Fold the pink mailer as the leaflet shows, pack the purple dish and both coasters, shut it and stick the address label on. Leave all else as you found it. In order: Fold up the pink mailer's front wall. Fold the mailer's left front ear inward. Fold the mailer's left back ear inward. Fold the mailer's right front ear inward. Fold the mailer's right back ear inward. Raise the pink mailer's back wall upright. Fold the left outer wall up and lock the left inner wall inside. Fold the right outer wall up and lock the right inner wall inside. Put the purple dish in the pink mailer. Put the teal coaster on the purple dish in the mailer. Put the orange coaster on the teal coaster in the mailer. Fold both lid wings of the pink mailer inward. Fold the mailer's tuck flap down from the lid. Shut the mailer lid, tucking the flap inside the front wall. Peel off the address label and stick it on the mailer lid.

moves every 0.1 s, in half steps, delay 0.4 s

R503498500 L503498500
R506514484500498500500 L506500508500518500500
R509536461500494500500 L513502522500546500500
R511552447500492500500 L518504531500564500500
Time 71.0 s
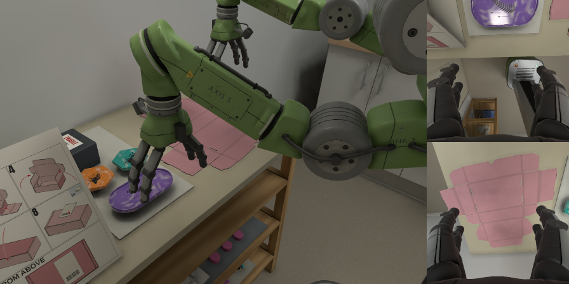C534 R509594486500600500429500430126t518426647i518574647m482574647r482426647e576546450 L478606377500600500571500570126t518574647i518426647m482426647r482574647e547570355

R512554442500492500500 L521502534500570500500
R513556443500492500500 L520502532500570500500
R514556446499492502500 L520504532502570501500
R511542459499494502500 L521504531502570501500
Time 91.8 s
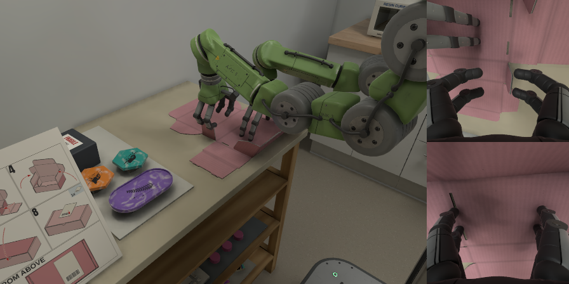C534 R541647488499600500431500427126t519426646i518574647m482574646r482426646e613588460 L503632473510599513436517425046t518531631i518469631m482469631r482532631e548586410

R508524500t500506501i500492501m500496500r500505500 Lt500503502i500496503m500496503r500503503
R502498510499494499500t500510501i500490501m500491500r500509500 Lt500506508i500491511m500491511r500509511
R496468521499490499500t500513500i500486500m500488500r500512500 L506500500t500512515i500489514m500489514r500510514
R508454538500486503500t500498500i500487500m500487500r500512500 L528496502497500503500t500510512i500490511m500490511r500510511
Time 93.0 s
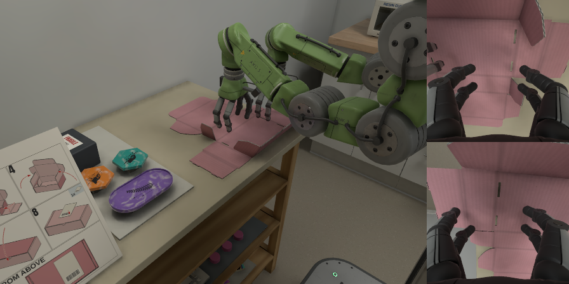C534 R553638505498600501445500417104t519428647i518549647m482549647r482450647e618586464 L518631472502600503435504424075t518544646i518454647m482454647r482546646e557587408

R591506525504472501500t500508499 L501548501
R585510506504474501500t500510500 L501530496
R576516489504476498500t500513500i500486499m500486499r500514498 Lr500500501
R566520471503480497500t500523498i500468495m500468495r500532494
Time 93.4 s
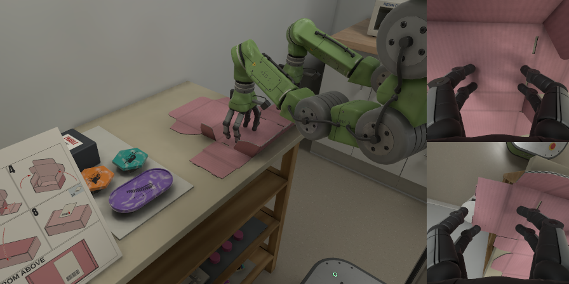C534 R570638518496600503461501408085t519442648i518542647m482543647r482457647e627591465 L524645476500600499435500424076t518546647i518454647m482454647r482546646e561590409

R554518460500484497500t500502500i500498500m500498500r500501500
R532512472500490497500t500493500i500514501m500514501r500485501 Li500499501
Rr500480502 Lm500498500r500499501
R497502500 Lr500499502
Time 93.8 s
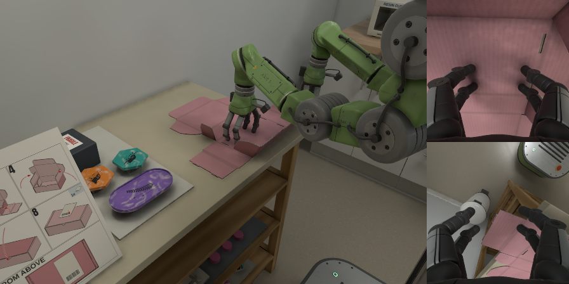C534 R589640518494600505479503402065t519457647i518538646m482538646r482462646e638595458 L524646477500600501435501424076t518546646i518455646m482455646r482547646e561591410

hold
R497500500t500499500
Li500499502m500498501r500499502
R484502493500506503500
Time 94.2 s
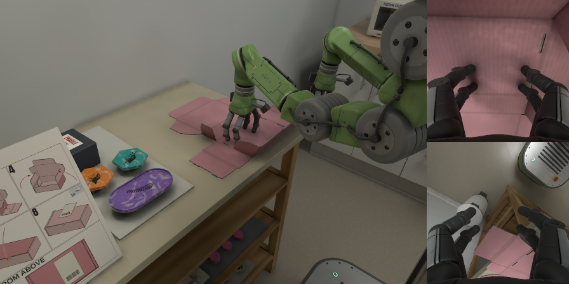C534 R595642513494600505485504401072t519455647i518544647m482544647r482456647e644597451 L524646477499600501435500424076t518546646i518454646m482455646r482547646e561592410

R462502479504516507500
R450502480508526512500
R449502499508534518500 Li500498501
R448502515506538520500e496516502 Lm500497500r500499502e501508496
R447502522506540520500
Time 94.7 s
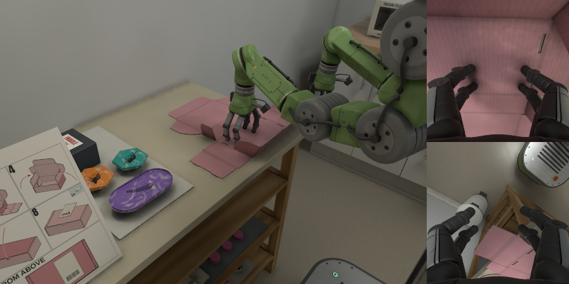C534 R594642512494600505483504402075t519454647i518545646m482546647r482455647e644597451 L524646477499600501435500424076t518546647i518454646m482455647r482546646e561591410

R440502518505538518500
R432500511502534515500
R429498500499526513500 Lm500499500
R429496485499518507500
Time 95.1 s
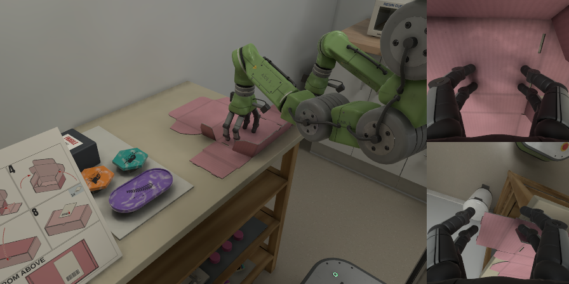C534 R583643511484598513460506409075t519454647i518546646m482546647r482454647e644599450 L524646477499600501435500424076t518546647i518454646m482454647r482546646e561591410

R435498467499510504500
R447500448i500501500
R469500477t500506495i500494494m500495495r500506495 Lr500499501
R494496538497500497500t500510490i500489486m500489487r500511487 Lm500500499
